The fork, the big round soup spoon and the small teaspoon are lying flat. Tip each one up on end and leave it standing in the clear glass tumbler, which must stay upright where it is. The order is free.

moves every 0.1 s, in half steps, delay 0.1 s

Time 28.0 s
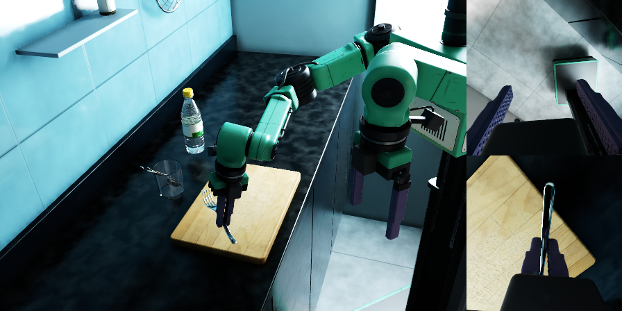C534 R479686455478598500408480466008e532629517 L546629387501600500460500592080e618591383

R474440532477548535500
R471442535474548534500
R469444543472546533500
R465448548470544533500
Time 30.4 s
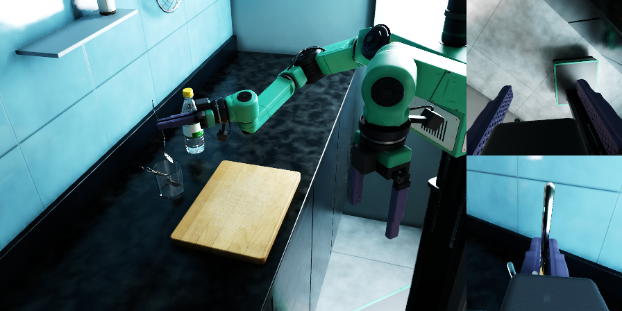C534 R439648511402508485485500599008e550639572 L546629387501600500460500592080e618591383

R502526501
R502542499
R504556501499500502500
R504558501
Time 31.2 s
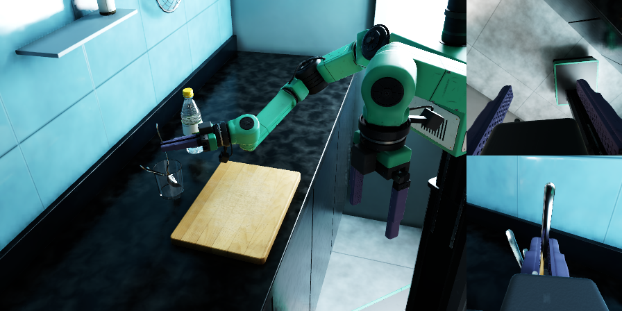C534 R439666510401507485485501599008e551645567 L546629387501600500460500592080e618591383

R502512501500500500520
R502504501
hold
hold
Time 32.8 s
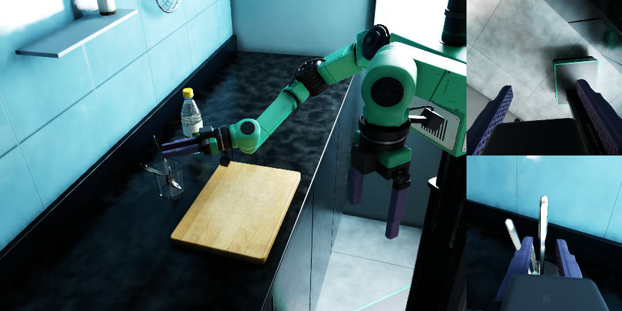C534 R440668511401508485485501599032e552646567 L546629387501600500460500592080e618591383

R576464511500502500508e522462548 L504498501
R578450512
R568444511499500502503
R546450507
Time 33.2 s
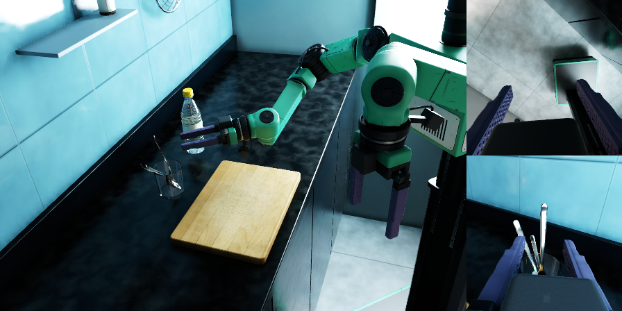C534 R455661513401509486486501599047e556638577 L546629387501600500460500592080e618591383

R526462503
R510478501500500500500
hold
hold
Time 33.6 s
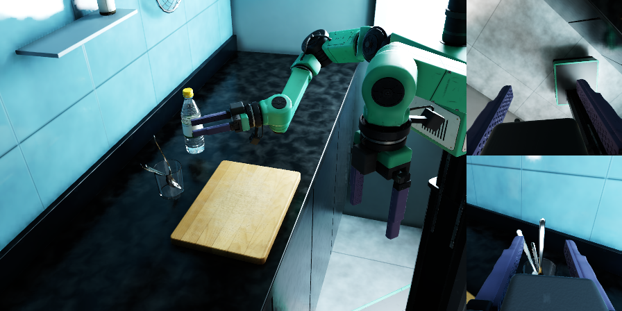C534 R461654514401509486486501599050e558630582 L546629387501600500460500592080e618591383

R504498501
hold
hold
hold
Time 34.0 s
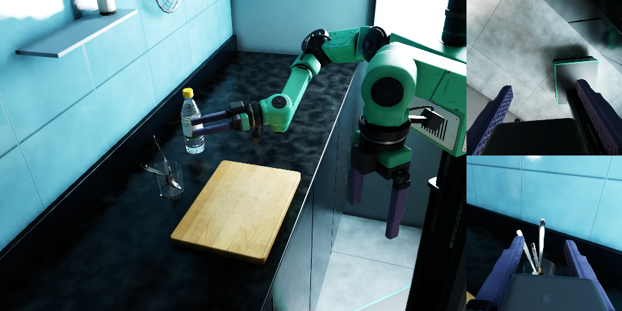C534 R461653514401508486486501599050e558630582 L546629387501600500460500592080e618591383

hold
hold
hold
hold
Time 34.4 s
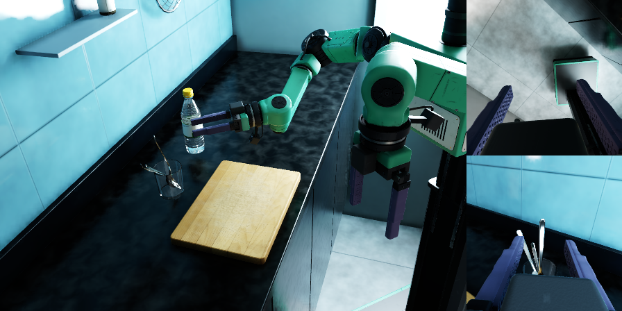C534 R461653514401508486486501599050e558630582 L546629387501600500460500592080e618591383

hold
hold
hold
hold
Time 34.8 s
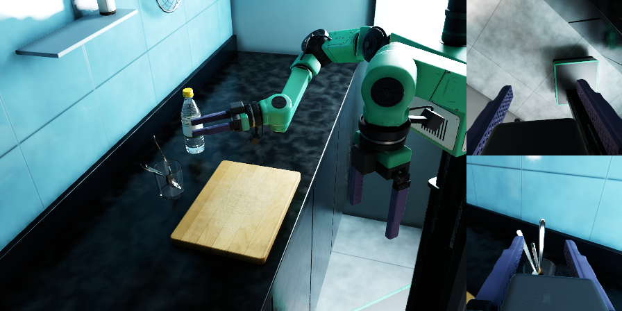C534 R461653514401508486486501599050e558630582 L546629387501600500460500592080e618591383

done
